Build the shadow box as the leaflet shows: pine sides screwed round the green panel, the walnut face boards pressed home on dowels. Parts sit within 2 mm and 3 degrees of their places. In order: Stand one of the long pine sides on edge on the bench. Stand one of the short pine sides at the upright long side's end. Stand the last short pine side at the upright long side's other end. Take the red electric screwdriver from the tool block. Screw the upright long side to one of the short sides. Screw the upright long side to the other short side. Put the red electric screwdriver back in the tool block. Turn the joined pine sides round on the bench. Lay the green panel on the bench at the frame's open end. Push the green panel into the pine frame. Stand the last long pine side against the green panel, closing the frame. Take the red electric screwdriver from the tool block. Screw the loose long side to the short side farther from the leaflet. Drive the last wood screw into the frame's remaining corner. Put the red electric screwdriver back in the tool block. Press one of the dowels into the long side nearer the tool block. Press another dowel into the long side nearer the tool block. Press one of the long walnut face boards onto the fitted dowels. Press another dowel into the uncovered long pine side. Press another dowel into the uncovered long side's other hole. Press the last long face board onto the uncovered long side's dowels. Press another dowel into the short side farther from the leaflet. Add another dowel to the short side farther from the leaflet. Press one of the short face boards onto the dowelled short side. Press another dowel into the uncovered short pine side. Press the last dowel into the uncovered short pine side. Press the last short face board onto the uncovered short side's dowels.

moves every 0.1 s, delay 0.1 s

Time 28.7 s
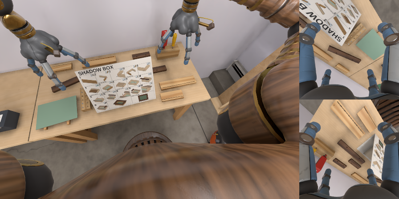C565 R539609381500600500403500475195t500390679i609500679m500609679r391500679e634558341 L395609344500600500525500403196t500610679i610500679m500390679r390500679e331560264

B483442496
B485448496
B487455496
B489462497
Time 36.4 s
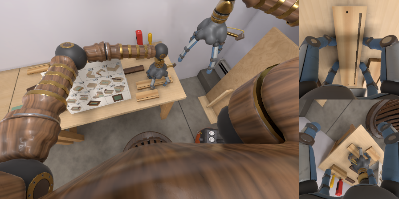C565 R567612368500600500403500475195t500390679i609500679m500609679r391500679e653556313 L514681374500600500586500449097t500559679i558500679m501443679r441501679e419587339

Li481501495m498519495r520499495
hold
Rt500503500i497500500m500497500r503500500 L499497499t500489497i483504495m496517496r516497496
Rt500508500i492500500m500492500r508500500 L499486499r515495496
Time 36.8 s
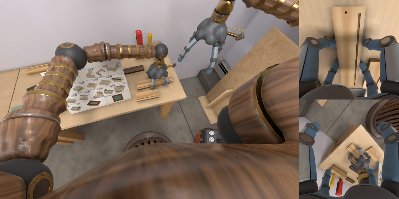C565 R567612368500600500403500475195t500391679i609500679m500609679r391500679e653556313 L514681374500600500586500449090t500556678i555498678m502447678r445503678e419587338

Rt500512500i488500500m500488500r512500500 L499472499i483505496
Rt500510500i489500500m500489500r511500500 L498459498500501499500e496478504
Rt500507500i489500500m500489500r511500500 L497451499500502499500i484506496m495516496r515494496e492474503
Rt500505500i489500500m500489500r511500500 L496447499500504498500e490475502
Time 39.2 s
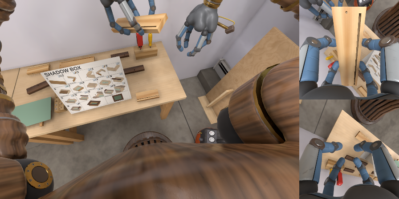C565 R543598366479597487402479500055t500460678i534500678m500534678r466500678e646554325 L487567366549587505514498401091t500556678i555499678m502446678r445502678e371555321

R456474496492512512500t500500501i503500501m500503501r497500501e486501519 L482490485511513494500
R456475496491512512500t500500501i501500501m500501501r499500501e486501518 L482495485511512494500
R456475496491513512500t500496503i511500505m500511505r489500505e486502517 L482500484511512495500
R456475496492513512500t500499501i506500502r494500502e486503516 L483507483512512496500
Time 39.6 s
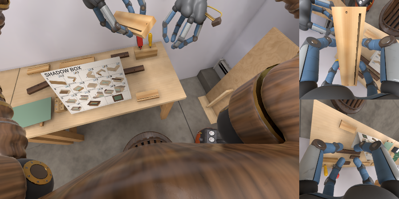C565 R523587365460590481409464522050t500463678i533500678m500533678r467500678e640553333 L479565360557581510495515401091t500556678i555499678m502446678r445502678e362565313

R456475496492512512500m500504501e487503515 L483512482512512496500m488516495
R456475495492513512500 L483521481512512496500
R456476495492513512500 L484530481513511497500
R453481495492512512500e486506515 L486538480513510498500
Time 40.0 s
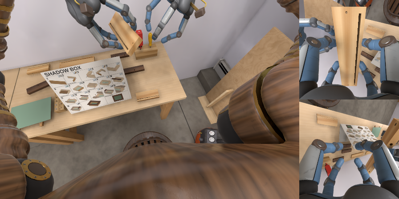C565 R503575364442579480423454544055t500463679i537500679m500537679r463500679e635553339 L473574353564575515480535409091t500556678i555499678m502446678r445502678e355584303

R452489494493511511500e485504515 L487541481512510498500
R460501493496507507500 L489537483510508498500
R471510493498503504500 L491529487507506499500e497535473
R485509495 L496515493
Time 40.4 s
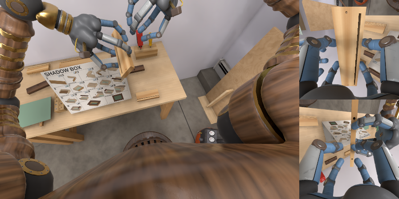C565 R487573362433572481432451555055t500463679i537500679m500537679r463500679e630553344 L469589347568571518471549418091t500556678i555499678m502446678r445502678e353602291

L500504498501501501500
R502500499501501501500 L501499499
hold
hold
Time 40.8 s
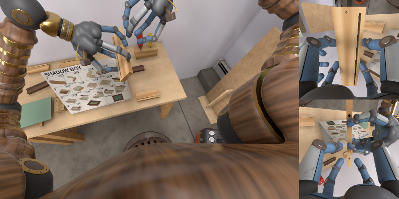C565 R484575361431570482434450556055t500463679i537500679m500537679r463500679e628555346 L468592346568571518469550419091t500556678i555499678m502446678r445502678e352606288

R493506497 L499499499
R487513496
R483517494500500501500
R482518494500500501500e490508509
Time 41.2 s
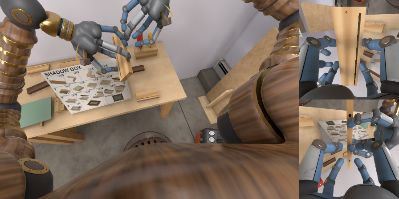C565 R481579361431570482434450556055t500463679i537500679m500537679r463500679e627556347 L468592346568571518469550419091t500556678i555499678m502446678r445502678e352606288

R483517494e487504510
R485515493e488504509
R487512494e491502507
R491509496
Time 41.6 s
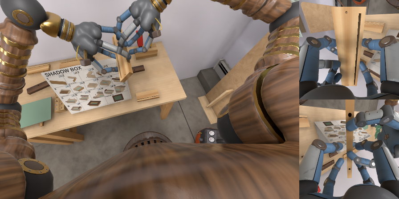C565 R473587358431570482434450556055t500463679i537500679m500537679r463500679e623558351 L468592346568571518469550419091t500556678i555499678m502446678r445502678e352606287

R496503498
R499500498
hold
hold
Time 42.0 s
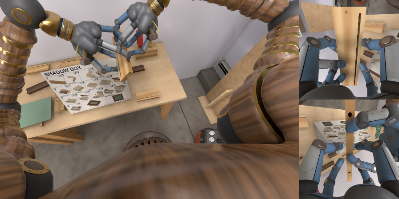C565 R471588358431570482434449556055t500463679i537500679m500537679r463500679e621558352 L468592346568571518469550419091t500556678i555499678m502446678r445502678e352606288

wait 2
Rt500505500i495500500m500495500r505500500
hold
Rt500505500i495500500m500495500r505500500
Rt500505500i495500500m500495500r505500500
Rt500505500i495500500m500495500r505500500
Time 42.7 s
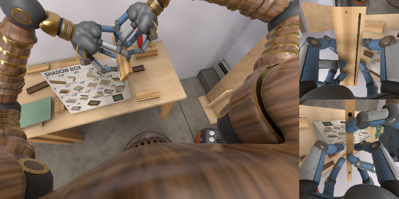C565 R472588358431570482434449556044t500468679i532500679m500532679r468500679e621558352 L468592346568571518469550419091t500556678i555499678m502446678r445502678e352606288

Rt500505500i495500500m500495500r505500500
Rt500505500i495500500m500495500r505500500
Rt500505500i495500500m500495500r505500500
Rt500505500i494500500m500495500r506500500
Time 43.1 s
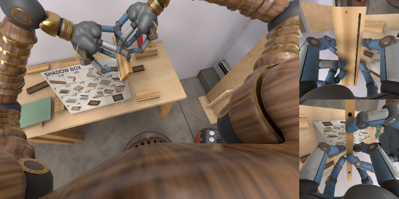C565 R472588358431570482434449556033t500474679i527500679m500527679r473500679e621558352 L468592346568571518469550419091t500556678i555499678m502446678r445502678e352606288

Rt500501500i499500500m500500499r506500500
Rt500503499i495500498m500496498r504500498
Rt500508496i488499494m500488494r510501494
Rt500512494i481499490m499481491r516501491
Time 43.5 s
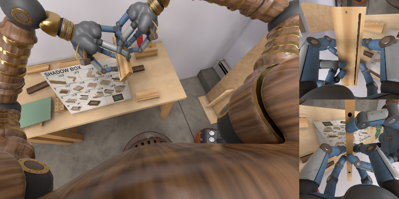C565 R472588358431570482434449556029t500477679i525501680m501526679r477499680e621558352 L468592346568571518469550419091t500556678i555499678m502446678r445502678e352606288

Rt500513493i480498489m498480490r517502490
Rm497483491
Ri484495491m496484492r514504492
Rt500512493i484494491m495485492
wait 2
Ri484492491m494485492r513506493 Lt501494499i492504498m496508498r508496498
Lt500501500i499500500m500501500r501500500
Li501500500m500499500r499500500
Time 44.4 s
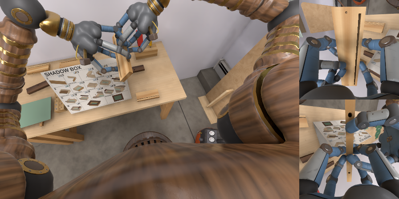C565 R471589358431570482434449556023t500479678i521503678m503521677r481498677e621558352 L468591346568571518469550419093t500557678i556497678m503445678r444503678e352606288

Lt500502500i501501500m499499500r498499500
Ri484491491m493485492r513507493 Lt500502500i502502500m499498500r498499500
Lt500503500i502502500m499498500r497499500
Ri484489491r513508493 Lt500509500i510502500m498489500r490498500
Lt500509500i512502500m497487500r491498500
Lt500505500i508501500m498491500
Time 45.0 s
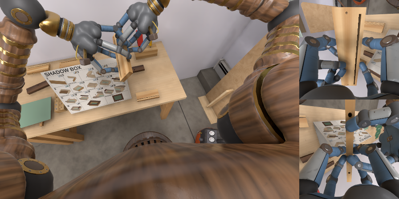C565 R471589358431570482434449556023t500479678i521502678m502521677r480498677e621558352 L468591346568571518469550419107t500565679i563499678m502438678r437501678e352606288

Rt501512493i484488491m492485492 Li502500500m498495500
L498497499m498496500
Rt501513493r513509493 L494493498
L487487496
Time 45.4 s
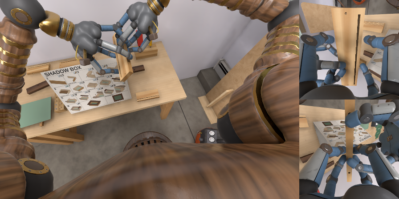C565 R471588358431570482434450556023t500478678i521502678m502521677r480498677e621558352 L468591346568571518469550419114t500567678i567500678m501434678r433500678e352605288

L480479493
Rt501513493m491485492r513510493 L474473492m497498501
L471469491m500501500
L477475492m501502500
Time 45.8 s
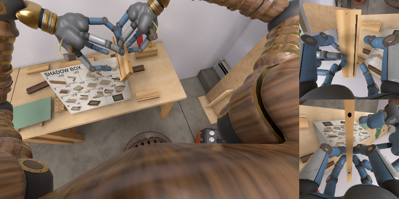C565 R471589358431570482434449556023t500479678i521502678m502521677r480498677e621558352 L459583344568571518469550419117t500567678i567500678m499431679r433500678e348601285

L489488495
Rt501513493m490485492r513511493
Lm500501500
hold
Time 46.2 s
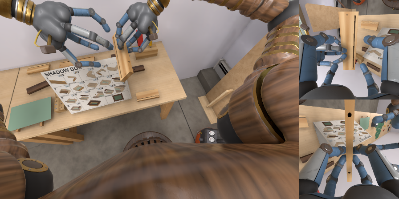C565 R472588358431570482434449556023t500479678i521502678m502521678r480498677e621558352 L453576342568571518469550419116t500567678i567500678m500432679r433500678e346597283

hold
Rt501513493m489485492r513512492
L501500498
hold
hold
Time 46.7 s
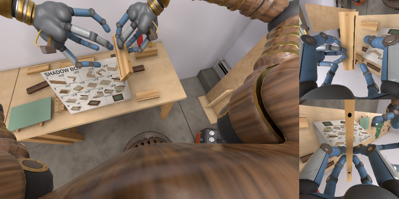C565 R472588358431570482434449556023t500479678i521502678m502521678r480498677e621558352 L453577342568571518469550419116t500567678i567500679m500433679r433500678e346597283

L501499499
hold
R501500499
R505504499498503498500t501513493m488485491r514511492
R511510500496507495500t501513493
R516515500495511492500t501513493
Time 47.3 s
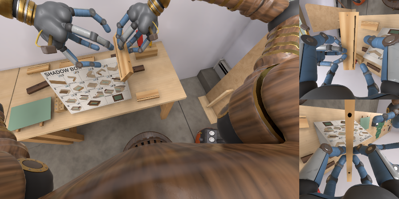C565 R472589358431571482435451558023t500479678i521502678m502521678r480498677e622558352 L454577342568571518469550419116t500567678i567500679m500433679r433500678e346597283

R518518500494513490500t501513492
R519519500493514489500t501513492e505478494
R519519501493514490500t501513492e503478494
R519519502493514490500t501513493e502480495
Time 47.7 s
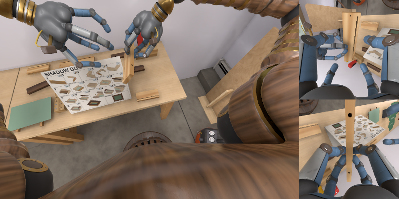C565 R481599359440579488443468576023t500479678i521502678m502521678r480498677e626547347 L454577342568571518469550419116t500567678i567500679m500433679r433500678e346597283

R519519501493514490500t501513493e500481496
R519519500494514490500t501513493e499480496
R520520501494514490500t501513493
R520520501495515490500t501513493
